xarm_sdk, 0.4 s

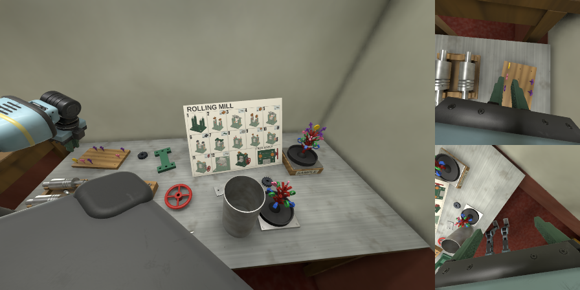R 535 -257 384, 0 0 -100, 0 -100 0, 110. L 181 799 122, -23 37 -90, 85 52 -1, 17. Base. Head 36 41. Camera 172 50 522, 61 44 -66, 59 -81 0
right.set_servo_cartesian([535.1, -257.2, 384.3, -180.0, -0.2, 0.1])
right.set_gripper_position(850)
left.set_servo_cartesian([181.2, 799.0, 121.7, -179.6, -25.9, 121.4])
left.set_gripper_position(129)
base.move(0.0, 0.0, 0.0)
head.move(36.1, 41.1)

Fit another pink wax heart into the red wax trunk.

right.set_servo_cartesian([535.2, -257.2, 384.1, -180.0, -0.1, 0.1])
left.set_servo_cartesian([173.5, 814.4, 65.9, -180.0, -27.5, 122.2])
base.move(-0.1, 0.0, 0.0)
